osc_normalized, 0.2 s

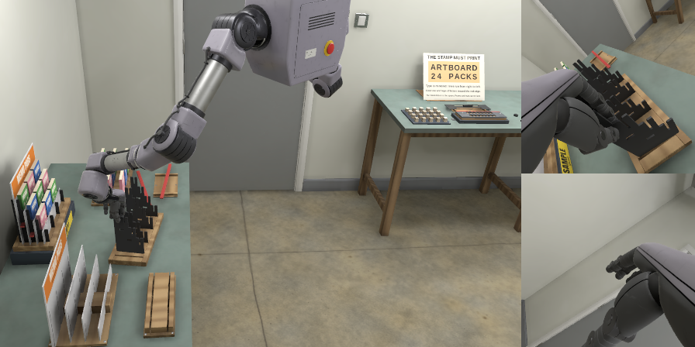R 537 -354 622, 55 -21 -80, 83 24 51, 96, tips 15 -12 123, 26 105 124, 5 106 125, -16 106 122, -40 102 103. L 293 476 184, 1 -6 -100, -57 82 -6, 0, tips 15 -39 124, 21 -53 125, 5 -53 125, -11 -48 122, -29 -50 109. Base. Camera -964 1237 1189, 57 -66 -50, -73 -68 6

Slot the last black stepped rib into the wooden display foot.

[0.000, 0.000, 0.000, 0.000, 0.000, 0.000, -1.00, 0.000, 0.000, 0.000, 0.000, 0.000, 0.000, 0.000, 0.000, 0.000, 0.000, 0.000, 0.000, 0.000, 0.000, 0.000, 0.034, 0.010, -0.051, -0.005, -0.011, 0.057, 0.99, 0.000, 0.000, 0.000, 0.000, 0.000, 0.000, 0.000, 0.000, 0.000, 0.000, 0.000, 0.000, 0.000, 0.000, 0.000, 0.000, 0.000, 0.000]
